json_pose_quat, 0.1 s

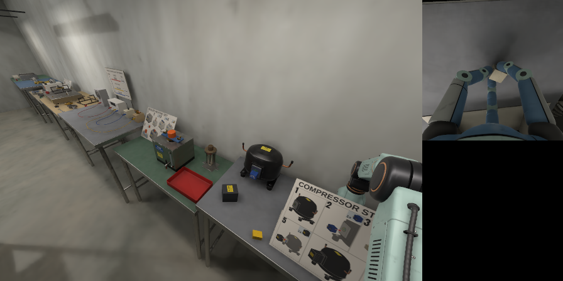R 411 -467 28, -2 -10 -100, -97 -24 4, 15, tips 0 -8 147, 17 8 150, -18 8 150. Base. Camera 61 201 699, 83 -8 -55, -10 -99 0
{"arm": {"position": [0.411, -0.467, 0.028], "rotation": [0.044, 0.788, -0.614, 0.022], "gripper": 0.015, "thumb": [0.000, -0.008, 0.147], "index": [0.017, 0.008, 0.150], "middle": [-0.018, 0.008, 0.150]}, "base": [0.000, 0.000, 0.000]}

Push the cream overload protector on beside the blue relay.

{"arm": {"position": [0.411, -0.467, 0.046], "gripper": 0.000, "thumb": [0.000, -0.002, 0.144], "index": [0.002, 0.003, 0.144], "middle": [-0.003, 0.002, 0.144]}}
